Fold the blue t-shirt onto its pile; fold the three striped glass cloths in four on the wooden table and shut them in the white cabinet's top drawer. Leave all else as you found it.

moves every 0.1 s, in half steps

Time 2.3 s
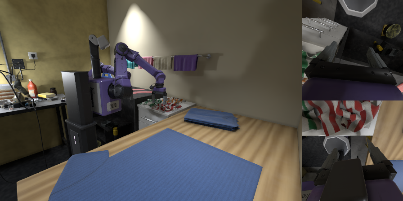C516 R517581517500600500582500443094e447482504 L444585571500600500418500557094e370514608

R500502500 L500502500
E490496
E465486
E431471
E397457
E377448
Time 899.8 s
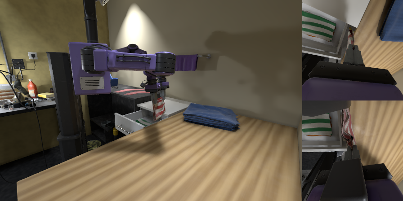C516 R507568475515599497584486448005e509502397 L524568502509599488584486448005e458477560

hold
hold
hold
hold
hold
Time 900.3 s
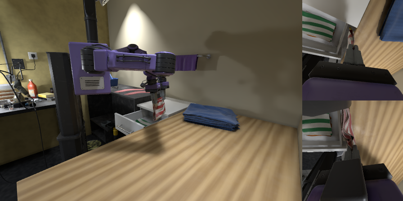C516 R507568475515599497584486448005e509502397 L524568502509599488584486448005e458477560

hold
hold
hold
hold
hold
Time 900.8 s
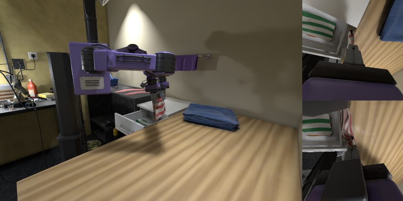C516 R507568475515599497584486448005e509502397 L524568502509599488584486448005e458477560

hold
hold
hold
hold
hold
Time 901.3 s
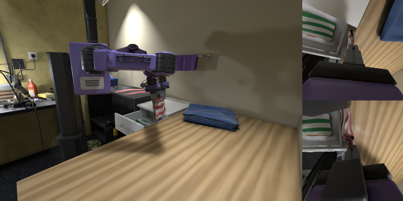C516 R507568475515599497584486448005e509502397 L524568502509599488584486448005e458477560

hold
hold
hold
hold
hold
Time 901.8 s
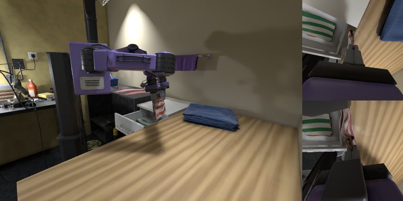C516 R507568475515599497584486448005e509502397 L524568502509599488584486448005e458477560

hold
hold
hold
hold
hold
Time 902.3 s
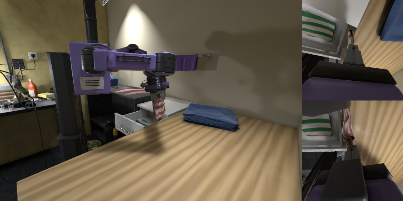C516 R507568475515599497584486448005e509502397 L524568502509599488584486448005e458477560

hold
hold
hold
hold
hold
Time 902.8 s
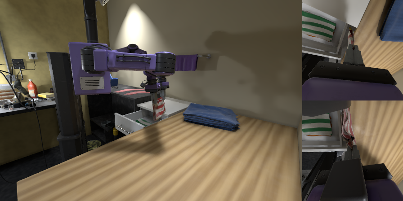C516 R507568475515599497584486448005e509502397 L524568502509599488584486448005e458477560

hold
hold
hold
hold
hold
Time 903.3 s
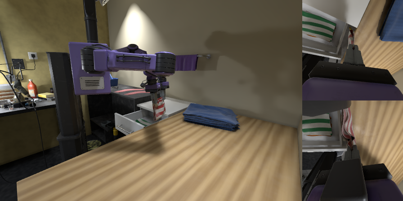C516 R507568475515599497584486448005e509502397 L524568502509599488584486448005e458477560

hold
hold
hold
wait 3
R498500506499494502500 L488502511500494500500
R497500511499486502500 L482502520499486502500
